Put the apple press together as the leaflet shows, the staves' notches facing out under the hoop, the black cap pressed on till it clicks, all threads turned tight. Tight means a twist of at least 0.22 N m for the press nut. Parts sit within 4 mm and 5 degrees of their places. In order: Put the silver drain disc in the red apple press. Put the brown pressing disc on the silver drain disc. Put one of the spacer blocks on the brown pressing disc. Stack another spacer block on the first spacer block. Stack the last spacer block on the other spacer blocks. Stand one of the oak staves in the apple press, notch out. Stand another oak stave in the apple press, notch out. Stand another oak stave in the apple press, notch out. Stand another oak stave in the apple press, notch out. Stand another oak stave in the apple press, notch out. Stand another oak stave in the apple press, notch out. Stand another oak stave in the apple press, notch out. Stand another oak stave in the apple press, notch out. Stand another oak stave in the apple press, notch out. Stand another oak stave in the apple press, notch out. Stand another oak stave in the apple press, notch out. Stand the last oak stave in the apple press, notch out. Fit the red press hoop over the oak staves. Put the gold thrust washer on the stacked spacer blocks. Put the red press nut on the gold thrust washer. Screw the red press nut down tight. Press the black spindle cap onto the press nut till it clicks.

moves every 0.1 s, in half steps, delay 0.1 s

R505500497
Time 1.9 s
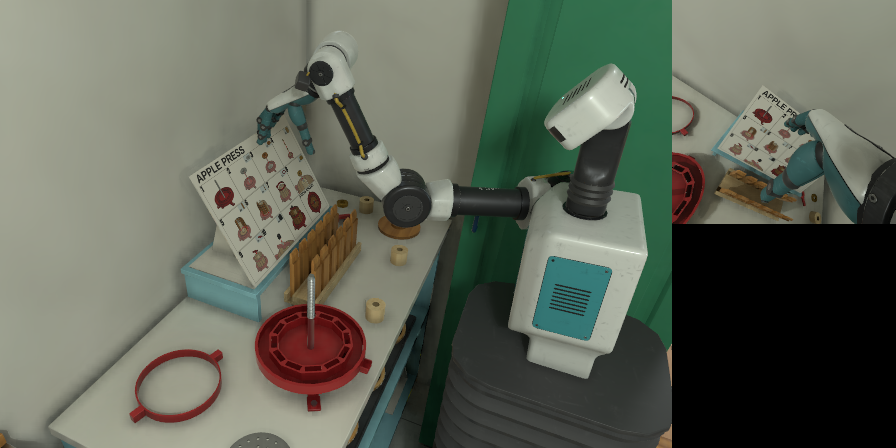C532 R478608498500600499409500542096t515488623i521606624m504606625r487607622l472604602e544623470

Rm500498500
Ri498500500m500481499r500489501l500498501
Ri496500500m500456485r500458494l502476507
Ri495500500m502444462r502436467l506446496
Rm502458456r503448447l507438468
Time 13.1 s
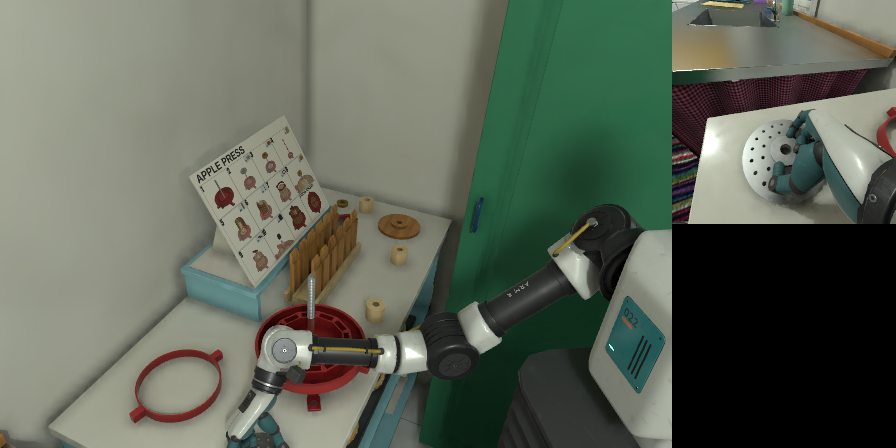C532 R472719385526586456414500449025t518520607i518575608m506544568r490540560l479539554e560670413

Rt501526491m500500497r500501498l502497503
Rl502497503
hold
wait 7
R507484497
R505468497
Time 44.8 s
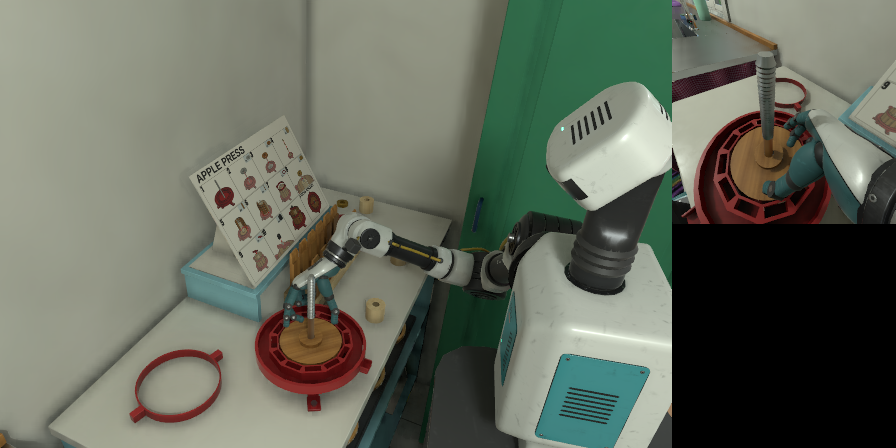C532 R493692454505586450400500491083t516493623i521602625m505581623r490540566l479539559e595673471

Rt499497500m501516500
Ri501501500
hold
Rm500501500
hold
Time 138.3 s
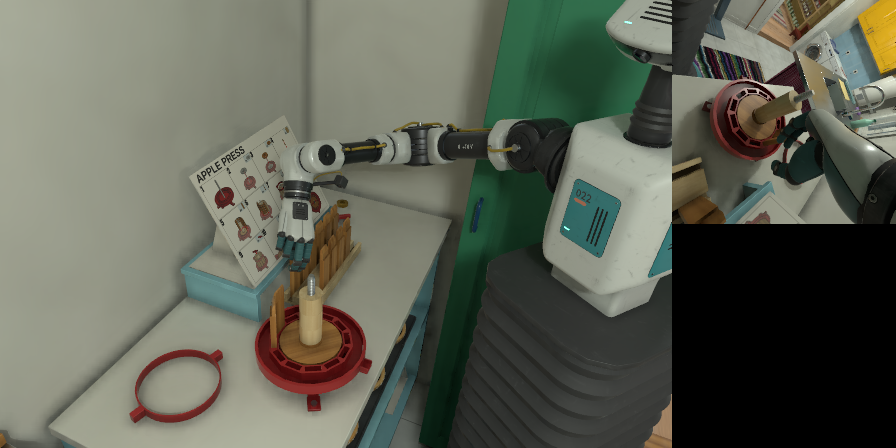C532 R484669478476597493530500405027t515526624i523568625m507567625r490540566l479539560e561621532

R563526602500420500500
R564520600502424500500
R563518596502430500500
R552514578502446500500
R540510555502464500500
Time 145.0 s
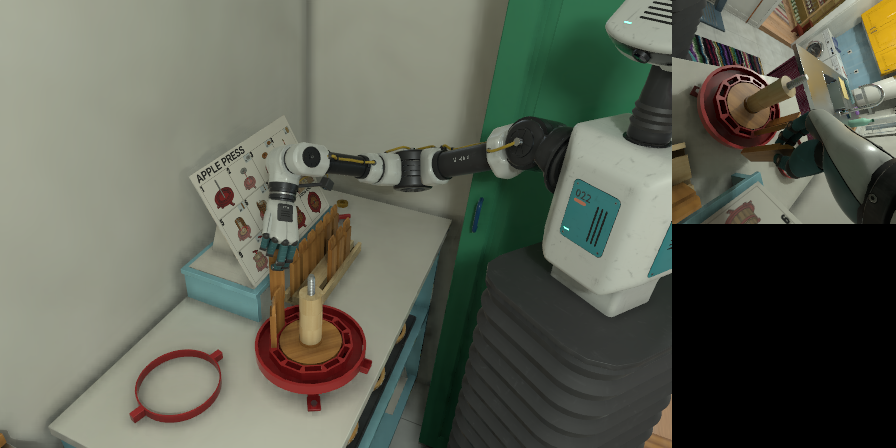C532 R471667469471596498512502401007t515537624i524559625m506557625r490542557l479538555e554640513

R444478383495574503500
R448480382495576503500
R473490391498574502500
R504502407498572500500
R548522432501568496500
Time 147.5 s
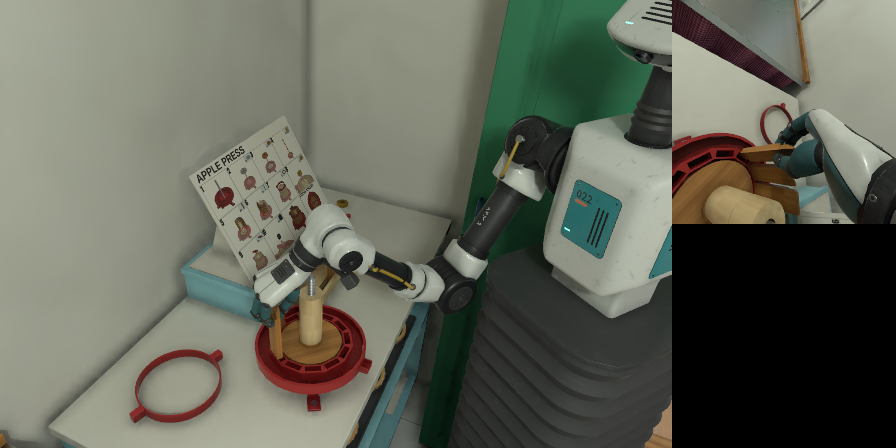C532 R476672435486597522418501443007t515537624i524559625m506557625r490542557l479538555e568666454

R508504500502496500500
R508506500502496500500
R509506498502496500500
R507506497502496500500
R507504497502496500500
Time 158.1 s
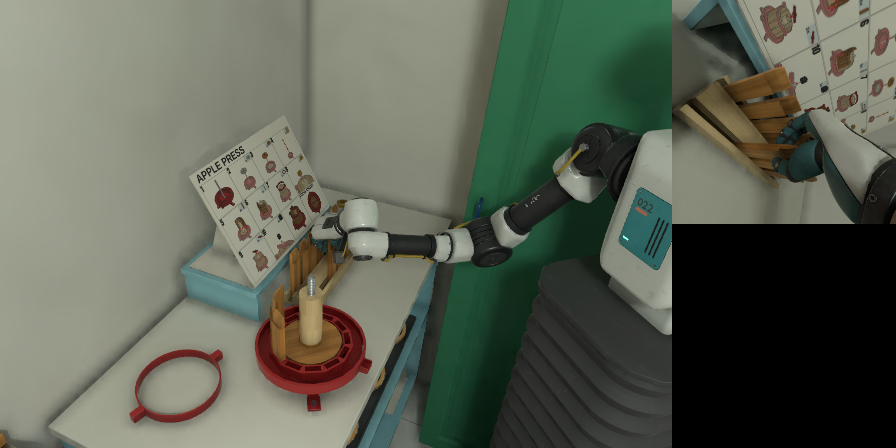C532 R505689518521587545409500542016t516531624i524563625m506562625r490540566l478539560e597662488

Rt500504500i500496500m500495500
Rt500504500i500496500m500495500
Rt500499500i500496500m500500499
Ri500495500
Rt501510497i499497499m500495498l500500499
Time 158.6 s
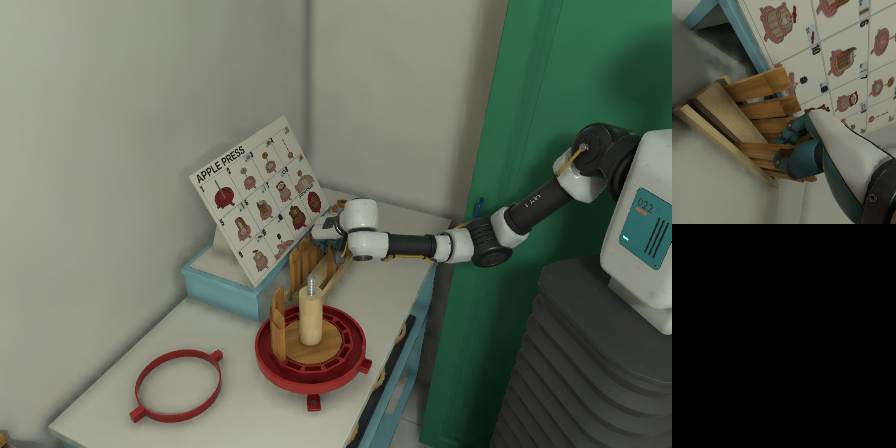C532 R505689518521587545409500542010t515533625i524558626m507558625r490540566l478539560e597662488

Rt502520494i499495498m499490497r500500497l501500497
Rt503526490i498492496m499488495
Rr500500497
Ri498490496l502498499
Rt502522491
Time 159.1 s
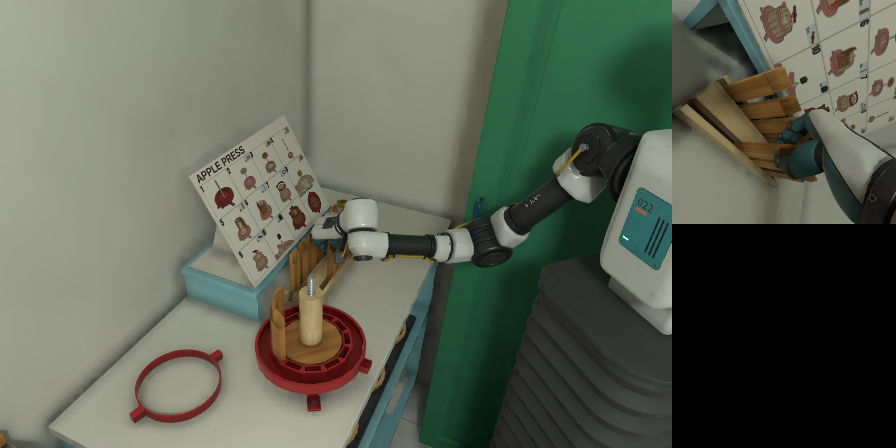C532 R505689518521587545409500542007t515536624i523558625m506557625r491540562l479539557e597662488

Rm499488494
Rl501499501
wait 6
R503480496
R503460496
R496448487502492500500
R491454474500480498500
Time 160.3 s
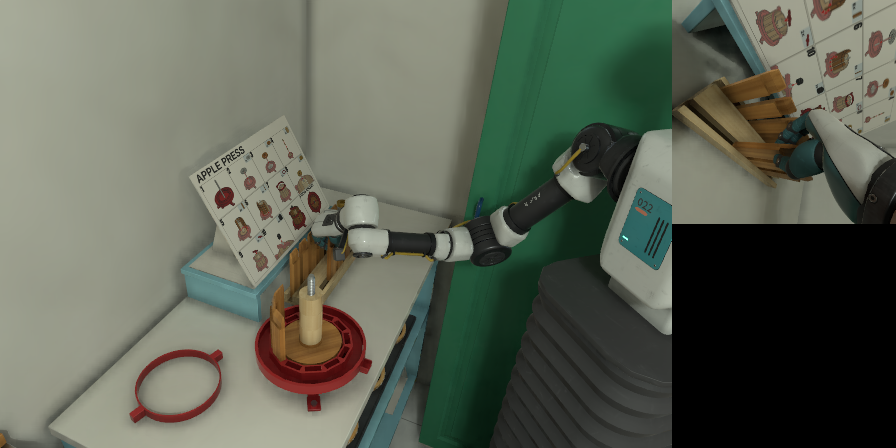C532 R504685518521587545409500542007t515536624i523558625m506557625r491540562l481537557e596661488

R478462447501460496500
R464468426499442496500
R457470410498430498500
R455470408498424498500
R463472411498422498500
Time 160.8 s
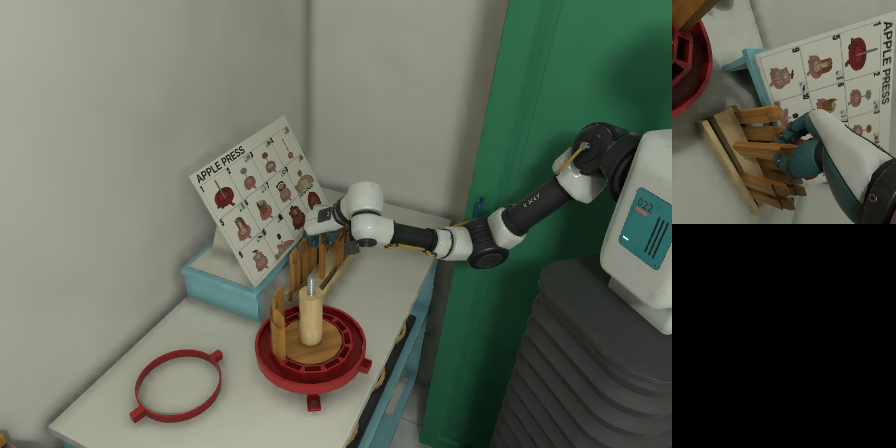C532 R496676502502586550400502500007t515536624i523558625m506557625r491540562l481537557e594662483

R468474416498420498500
R475476422498420498500
R481480429498422498500
R484482436498420498500
R487486444498420498500
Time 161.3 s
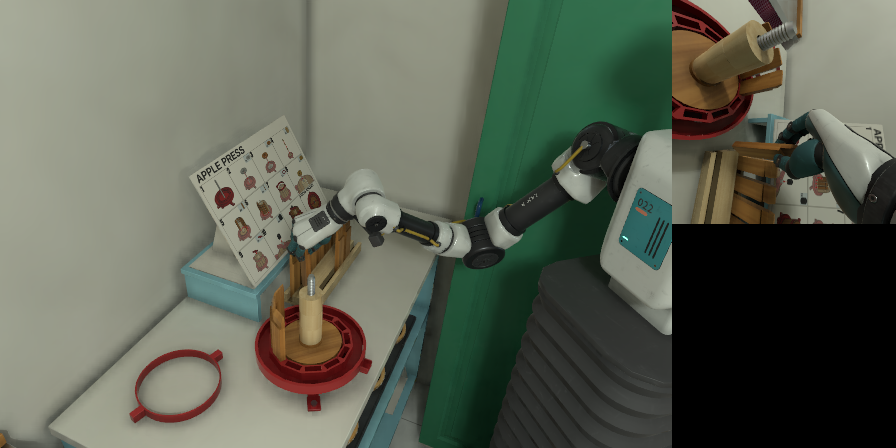C532 R487670483472587541422505438007t515536624i523558625m506557625r491540562l481537557e590659485

R491490453496420497500
R493496462496422499500
R494500470496420501500
R496504477494420501500
R498506481494420499500
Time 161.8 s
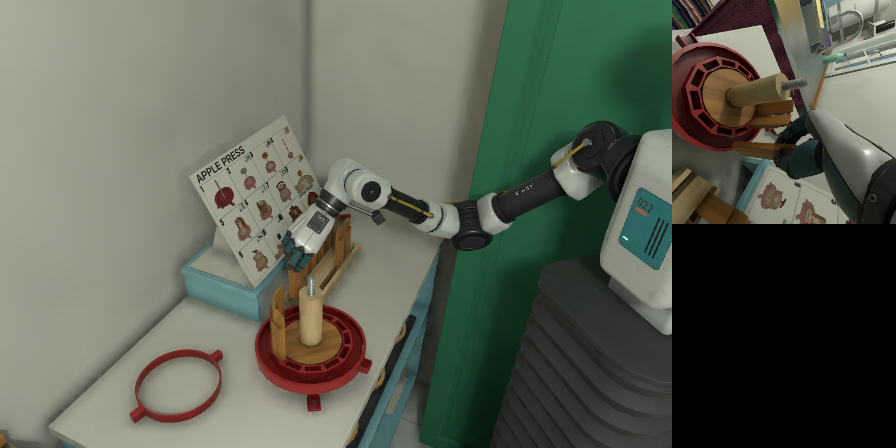C532 R484668472453587514478504402007t515536624i523558625m506557625r491540562l481537557e583651493

R497506483496422499500
R497504485496424501500
R501504486496428501500
R503502486496440501500
R505502485498454500500
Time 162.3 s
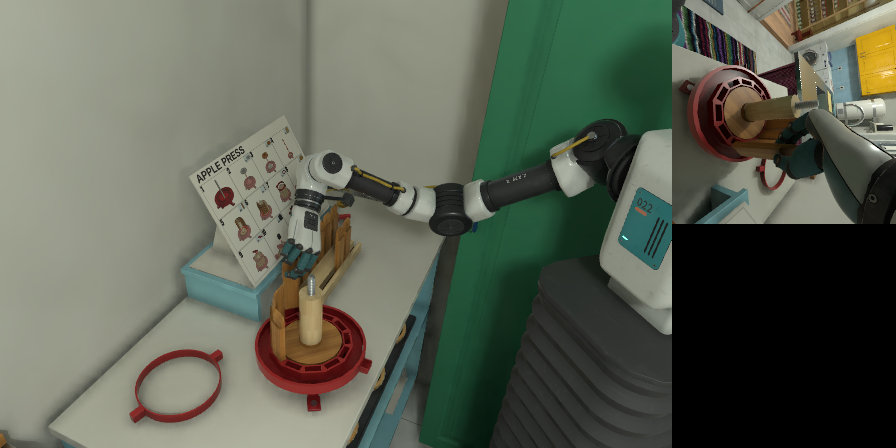C532 R482670467455587480542501409007t515536624i523558625m506557625r491540562l481537557e569638486

R508504491498470500500
R511508494500484500500
R513508498
hold
hold
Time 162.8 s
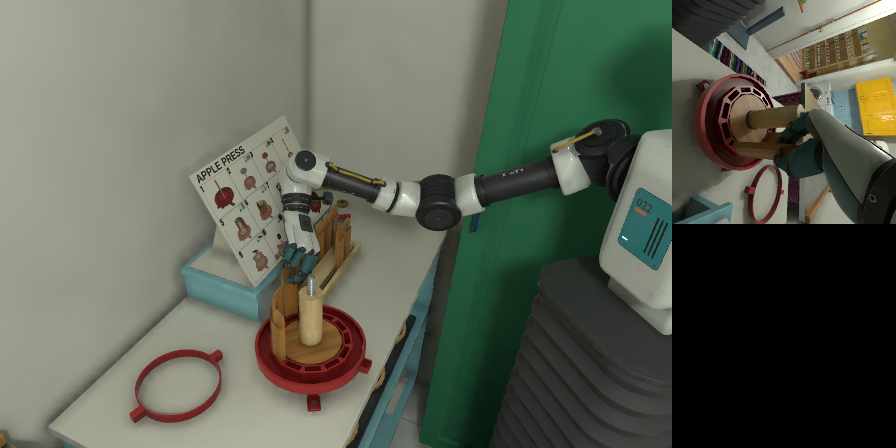C532 R481671466459586470558500419007t515536624i523558625m506557625r491540562l481537557e564633482

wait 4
R511498498
hold
hold
R511498498
hold
hold
R511498498500500500500
R513498496500498500500
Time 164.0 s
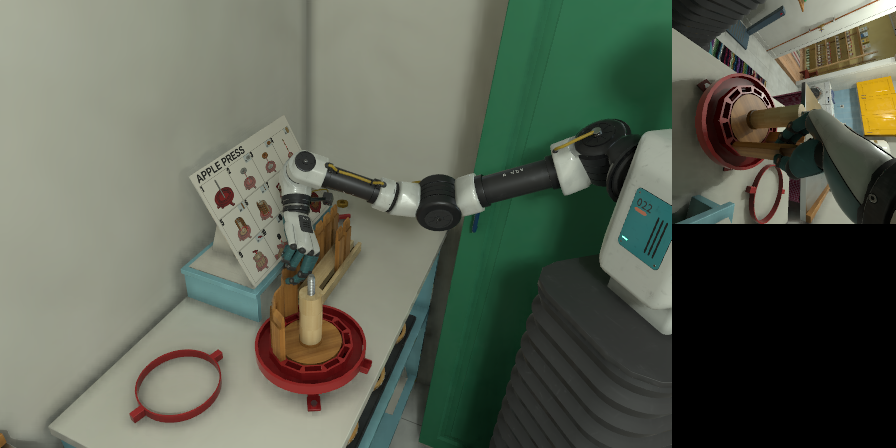C532 R481672466459587471558500419007t515536624i523558625m506557625r491540562l481537557e564633482

R513500494
R513500494500496502500
R513502494
R515500495500496502500
R515500495
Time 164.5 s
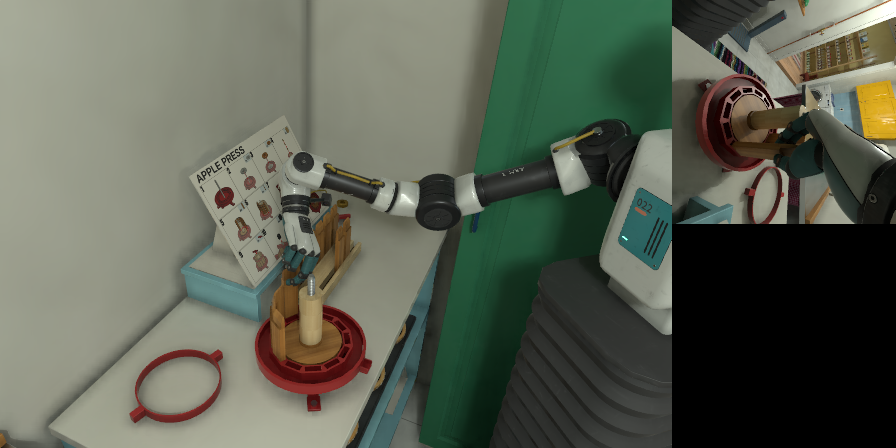C532 R482672465460586469560499420007t515536624i523558625m506557625r491540562l481537557e564633482

R513500494500496500500
R513502494
R515500495500496500500
R515502495
R513502496
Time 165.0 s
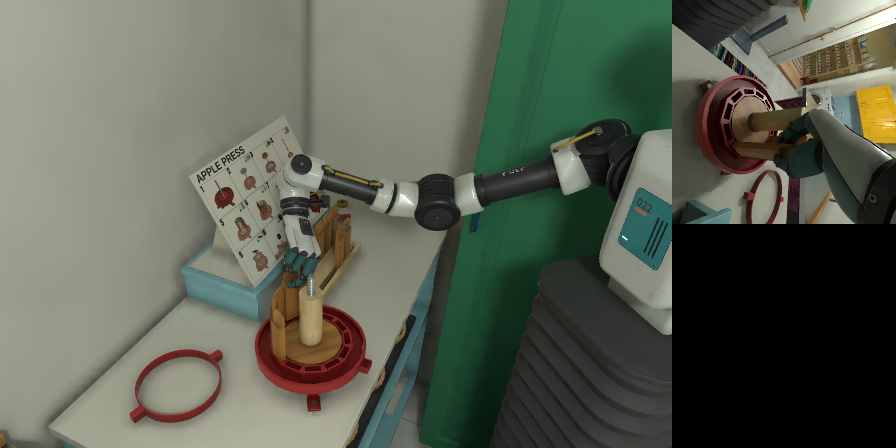C532 R482673465461586467563499423007t515536624i523558625m506557625r491540562l481537557e563632481

R513506496
R515506497
R515506497
R515506497
R515506497
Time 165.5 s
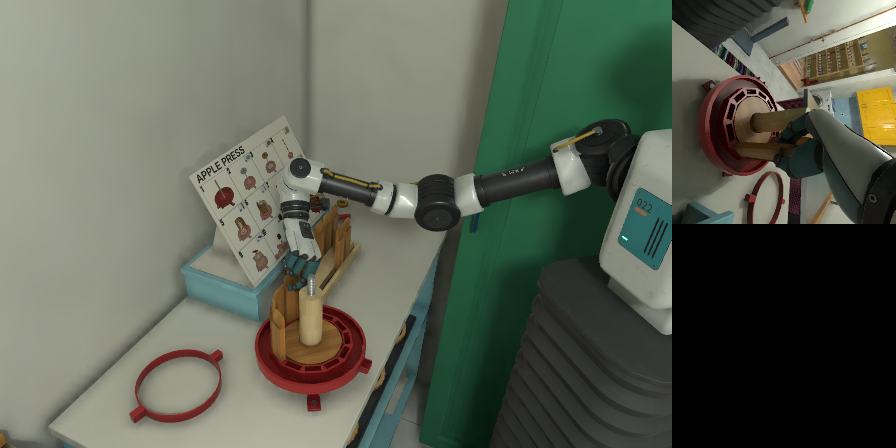C532 R482675465461586467563499423007t515536624i523558625m506557625r491540562l481537557e563632480

R515508495
R515508495
R515506495
R517508497
R515506497
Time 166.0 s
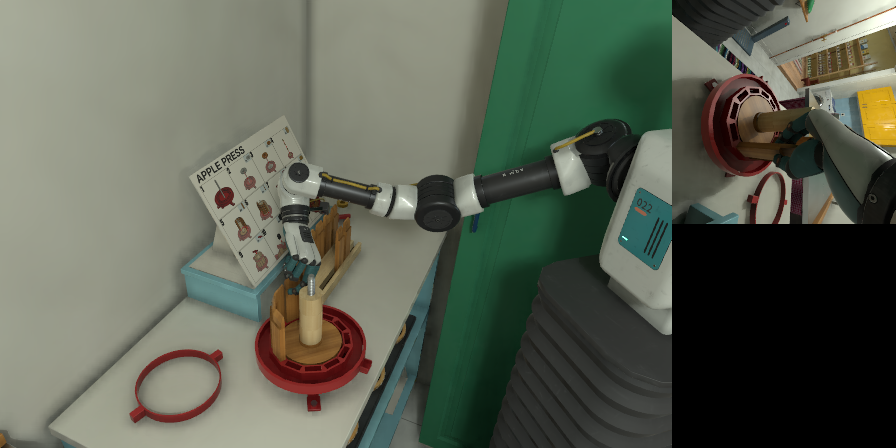C532 R482678464461586467563499423007t515536624i523558625m506557625r491540562l481537557e563632480

R515504497
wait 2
Rt502518493i499492497m499490495l500499500
Rt500507498i499497499m500496498l500499500
Rt500499500i500501500m500501500l500501500
Rt500497500i500503500m500503500l500501500
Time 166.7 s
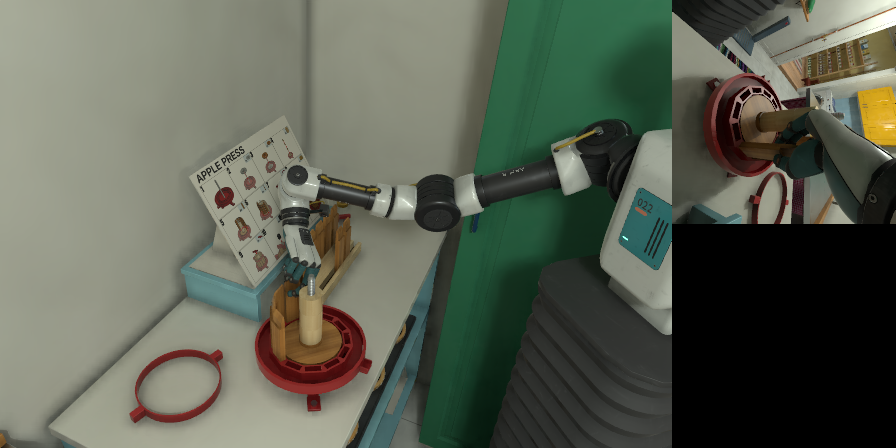C532 R482679465461586467563499423008t515535624i523558625m506557625r491540562l480536557e563632479

Rt500496500i500505500m500505500
Rt500491500i500510500m500510500r500500502l500501501
R517494495t500493500i500507500m500508500
hold
Rt500499500m500501500r500500502l500501501
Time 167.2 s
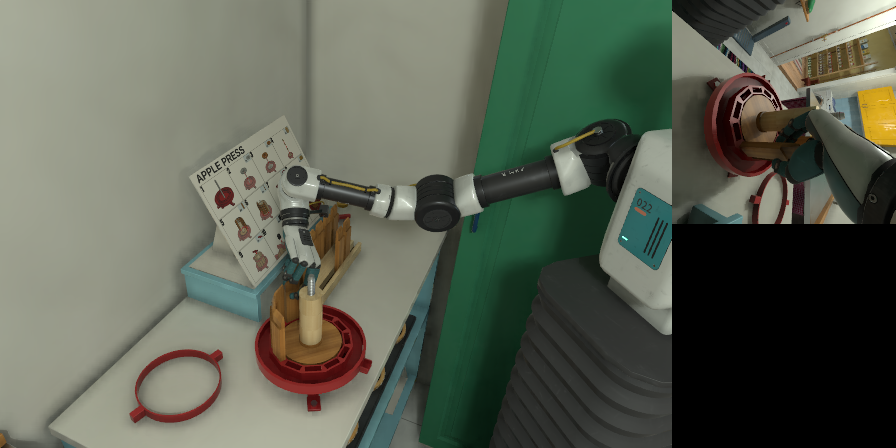C532 R482680465461586467563499423026t515526624i523568625m506567625r491540564l479537558e563632479

Ri500499500
hold
Rl500501501
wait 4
R515492495
R515476497
R513454496
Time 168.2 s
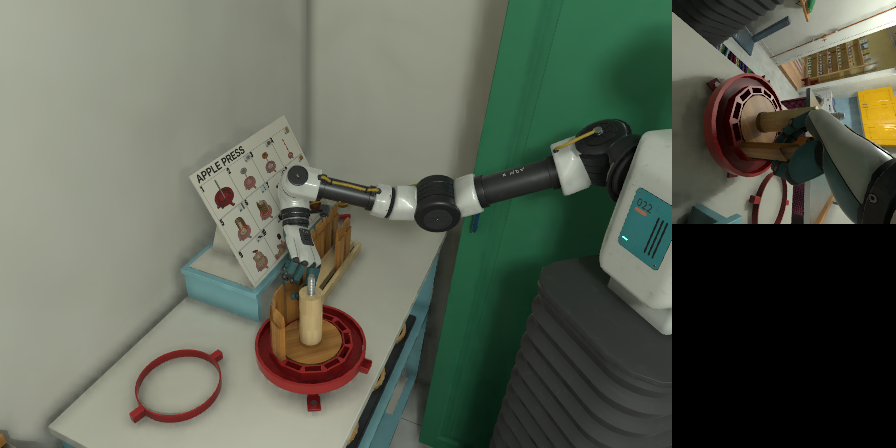C532 R482679465461586467563499423026t515526624i523567625m506568625r491540566l479539560e563632480

R511434498500508502500
R510426500500518502500
R509440504502534502500
R509464504502548500500
R509482504500558500500
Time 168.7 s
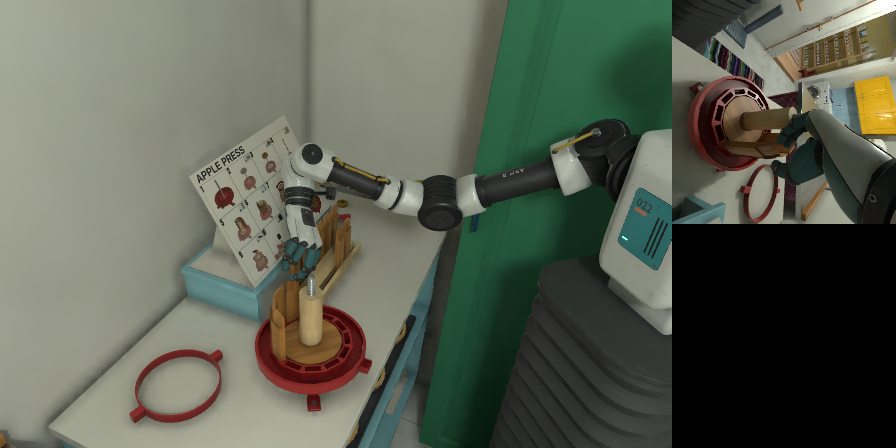C532 R482665465456586475551500414026t515526624i523567625m506567625r491540566l479539560e569638487

R509486506500568500500
R511488508500572500500
R514492513500574502500
R515496515500574502500
R517504520500574500500
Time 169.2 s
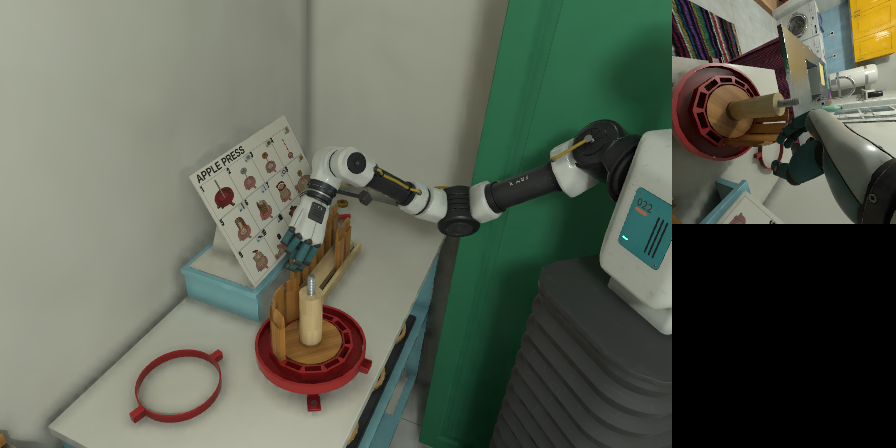C532 R484662469449586503493500400026t515526624i523567625m506567625r491540566l479539560e584649496

R516508524500574500500
R515512527500574500500
R516514532500574500500
R519516536502574500500
R523520547502574500500
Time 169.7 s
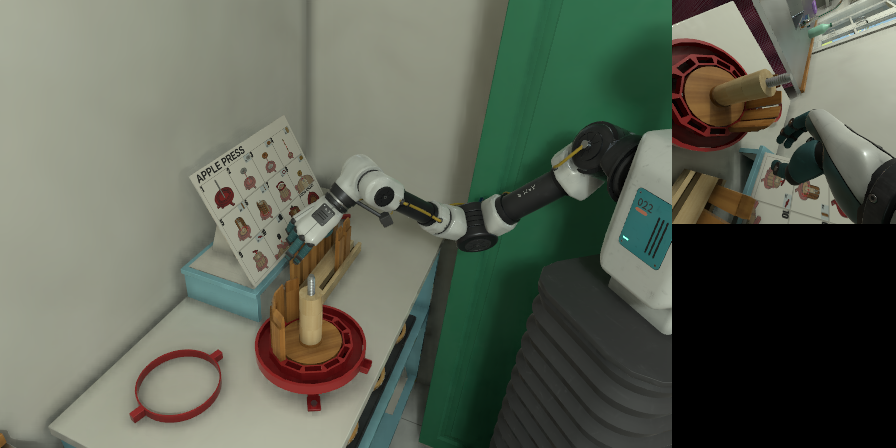C532 R487664478462587532435499424026t515526624i523567625m506567625r491540566l479539560e592658490

R527524558502574500500
R528526565502572498500
R526526562502566498500
R524522554502556498500
R520518541502542498500
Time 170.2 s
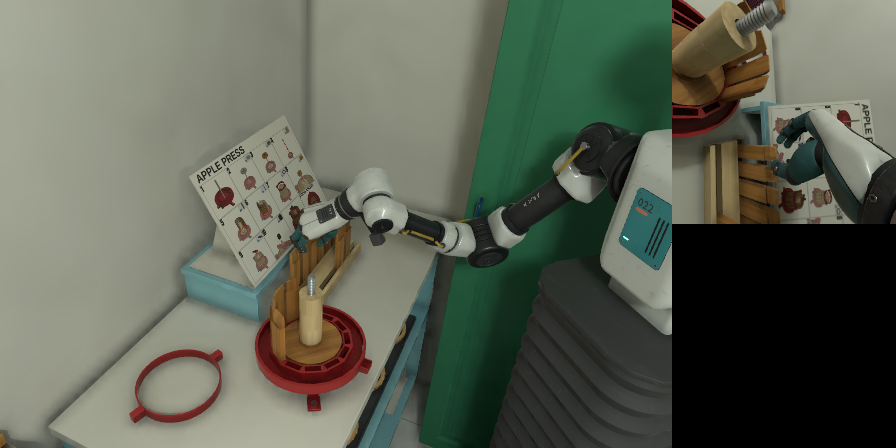C532 R494669494487587548403499475026t515526624i523567625m506567625r491540566l479539560e595662485

R513512525502526498500
R508506510500512498500
hold
R503500496
hold
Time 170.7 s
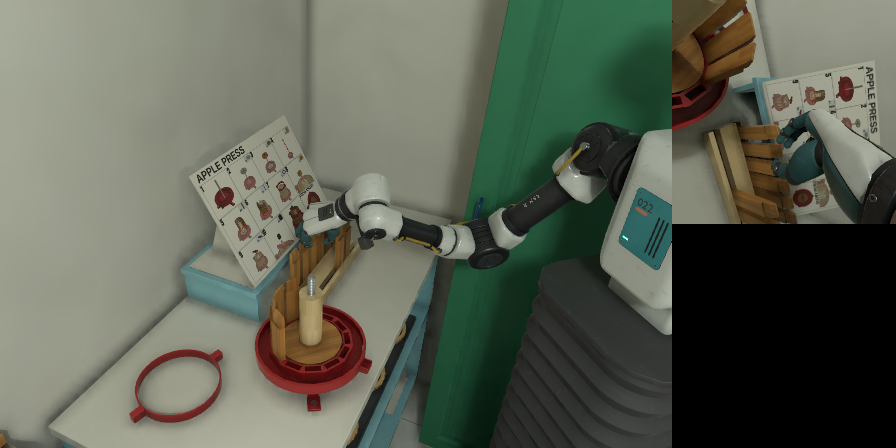C532 R496671499495587550400500491026t515526624i523567625m506567625r491540566l479539560e595662485

hold
hold
hold
R503502495
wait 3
B501501498
B507505489
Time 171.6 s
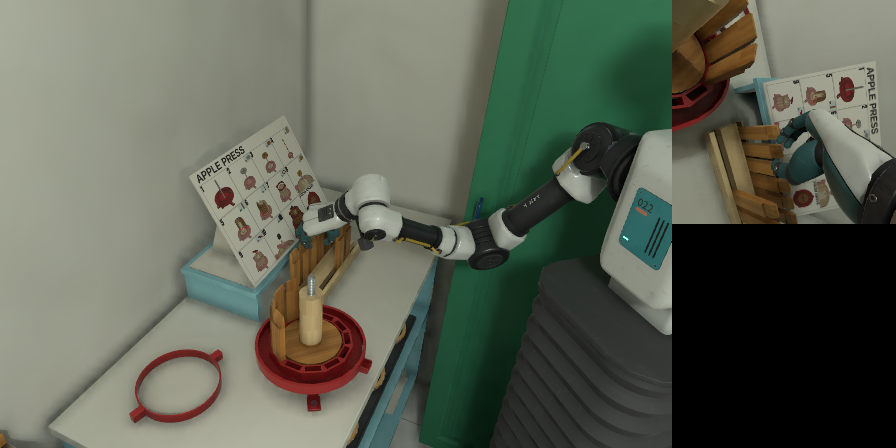C532 R496671499495587550400500491026t515526624i523567625m506567625r491540566l479539560e595662485

B515510476
B525516463
R498500489502500500500 B533521452
B540525442
B545527433
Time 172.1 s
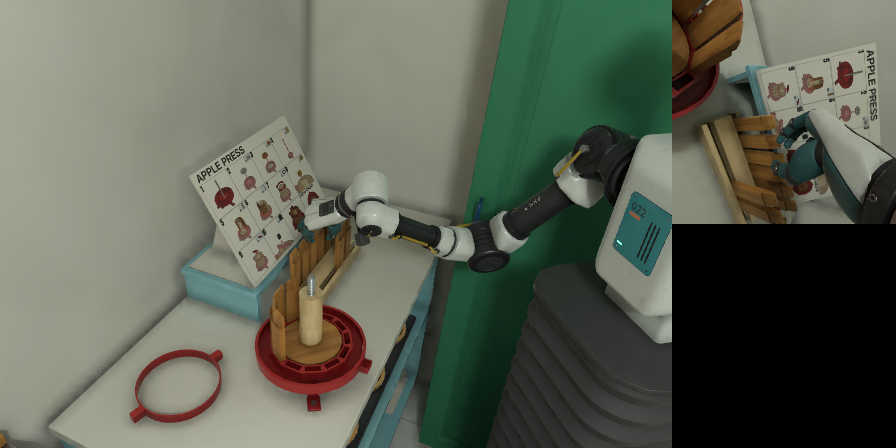C532 R497671505500587550400500500026t515526624i523567625m506567625r491540566l479539560e594662481

B548529429
B549529427
B548529428
B545527432
B542526438
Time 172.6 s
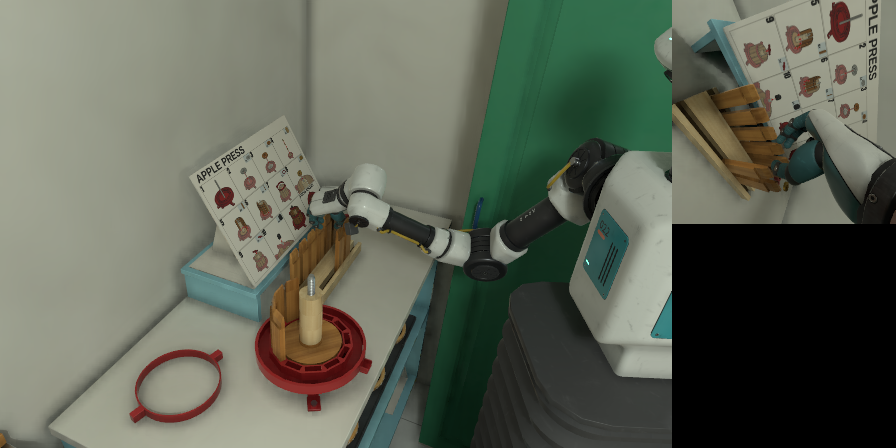C532 R503672522514586548404500527026t515526624i523567625m506567625r491540566l479539560e591662472

B536522447
B528518458
B519512471
B510507485
hold
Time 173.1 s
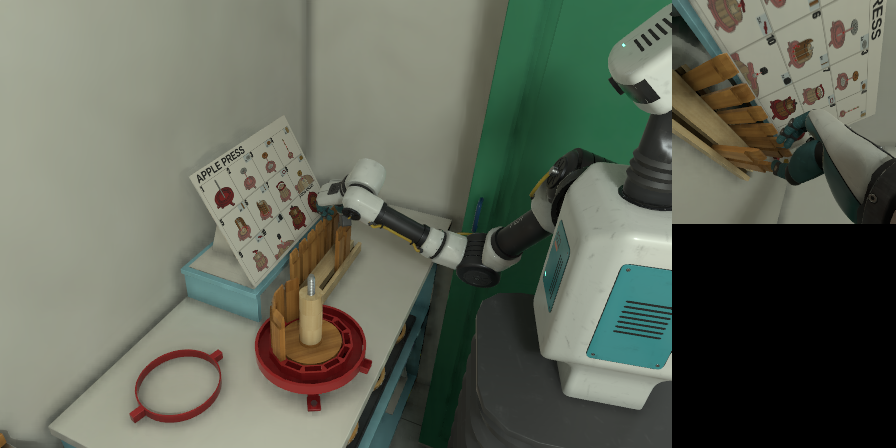C532 R507672529521586546409500541026t515526624i523567625m506567625r491540566l479539560e590662470

hold
hold
hold
hold
hold
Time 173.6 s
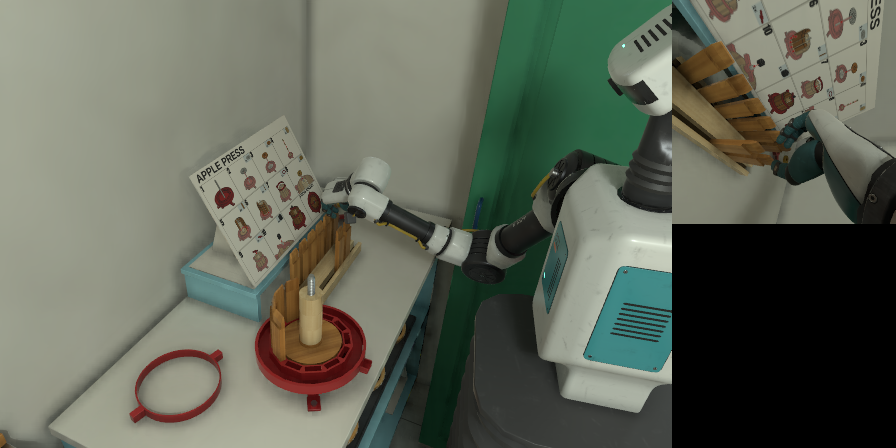C532 R510672531521586546409500542026t515526624i523567625m506567625r491540566l479539560e592661472

hold
hold
hold
hold
R506508491
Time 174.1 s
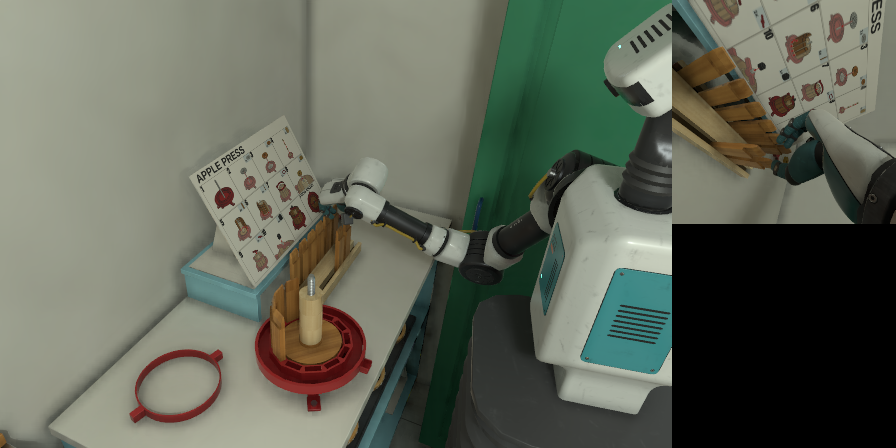C532 R509672530521586546409500542026t515526624i523567625m506567625r491540566l479539560e591661471

R507518487
R507524485
R508518491
R507510495
R505504497
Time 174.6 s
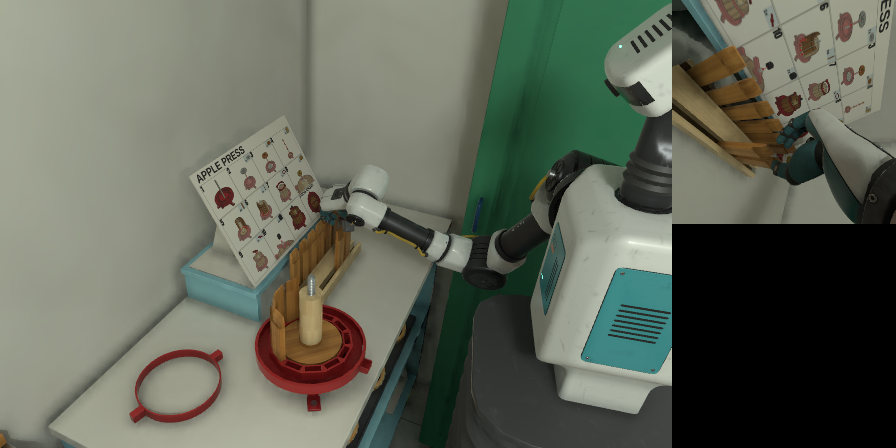C532 R510676528521586546409500542026t515526624i523567625m506567625r491540566l479539560e593663469

hold
hold
hold
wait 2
R506496499
hold
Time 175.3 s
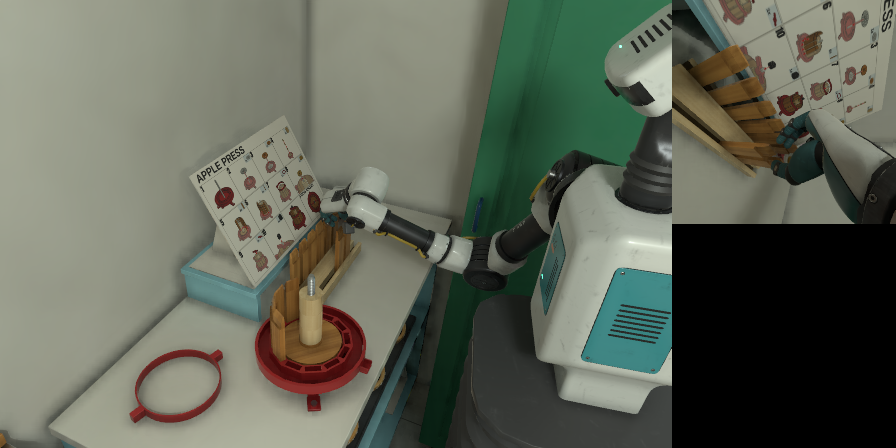C532 R510676528521586546409500542026t515526624i523567625m506567625r491540566l479539560e593663469

R506496499
hold
R504498499
hold
R504500499
R502514500500500502500
R502530500
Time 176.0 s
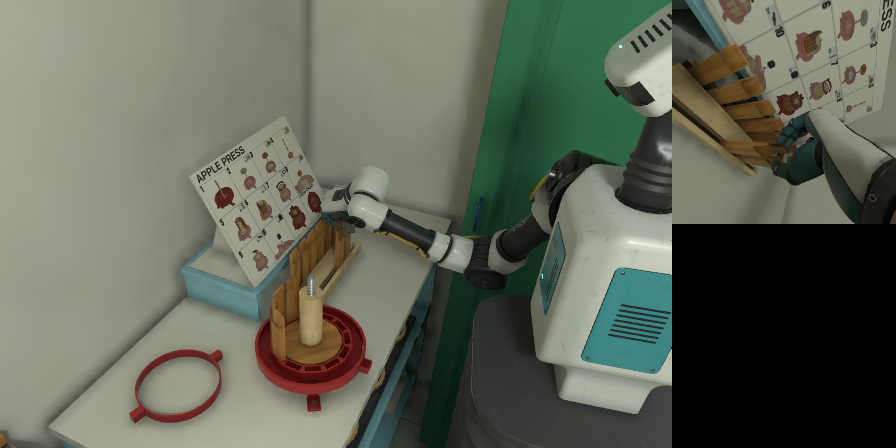C532 R510677529521586546409500542026t515526624i523567625m506567625r491540566l479539560e594663469

R502546500
R504554499500500500500
R505550497
R505534497
R502516498
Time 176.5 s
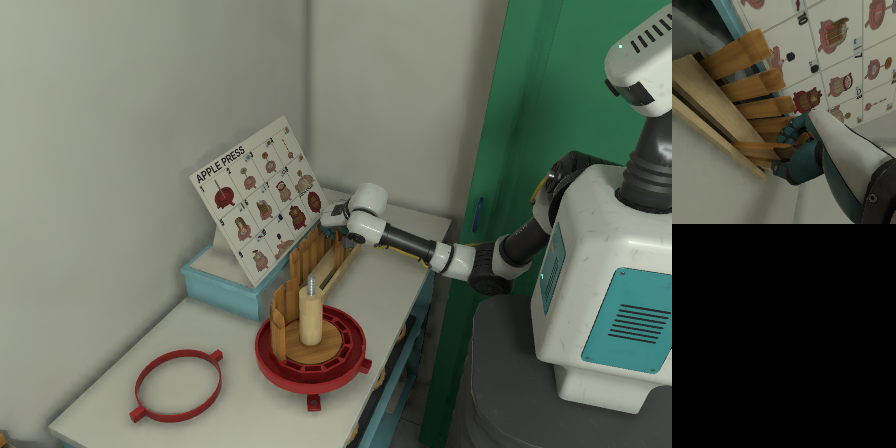C532 R510688529521587545409500542026t515526624i523567625m506567625r491540566l479539560e596665466

hold
hold
hold
R505498497t500505500i500495500m500495500
R505500497
Rt500505500i500495500m500495500
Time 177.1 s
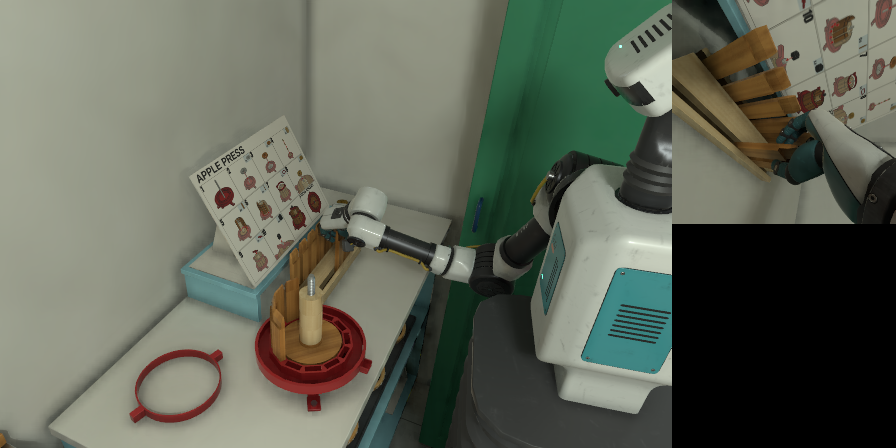C532 R510689529521587545409500542022t515528624i523565625m506565625r491540566l479539560e596666465

Rt500504500i500495500m500495500
Rt500504500i500495500m500495500
Rt500504500i500495500m500495500
Rt500505500i500495500m500495500
Rt500500499i500499500m500497500
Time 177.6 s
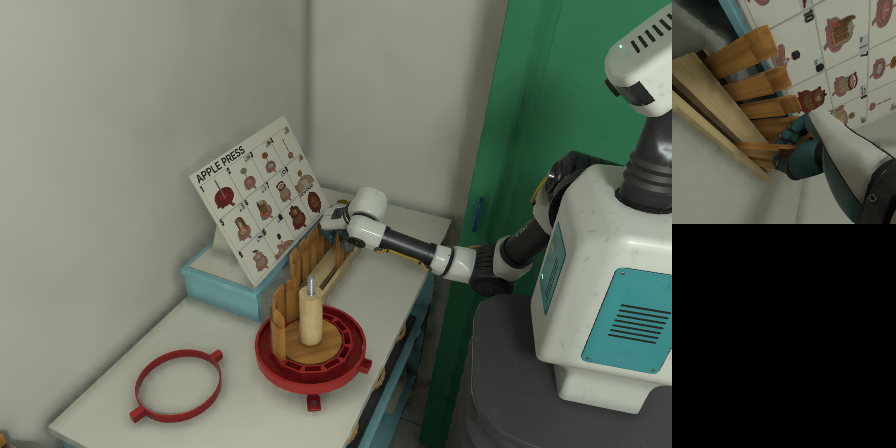C532 R510689529521587545409500542010t515533625i524558626m506558626r491540566l479539560e596666465

Rt501509497i499496498m500496498l500500499
Rt502518494i499492497m499493496r499500497l500500497
Rt503525491i498489496m499491495
Rt502523491m499491495r500500497l501500497
Rt502523491i497488495m500489494r500500497l501501497
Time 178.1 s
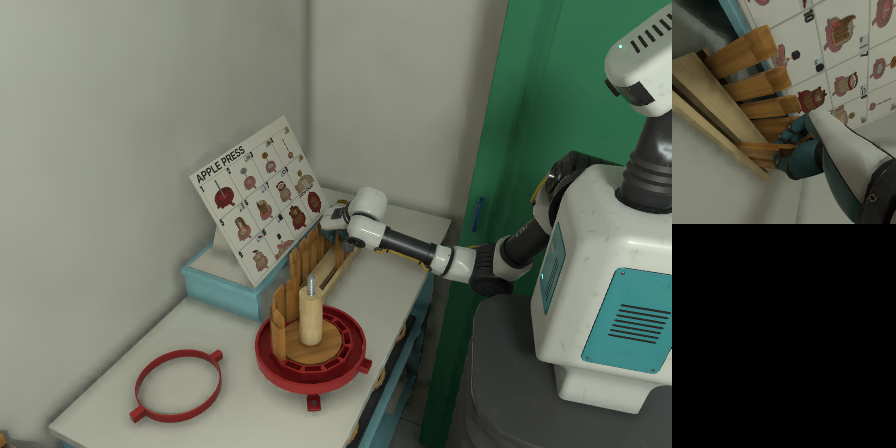C532 R510689529521587545409500542007t515535624i524557626m506557625r490540563l479539557e596666465

Rl502498500
hold
Rl501498501
Rl501499501
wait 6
R504478499
R503458496500498500500
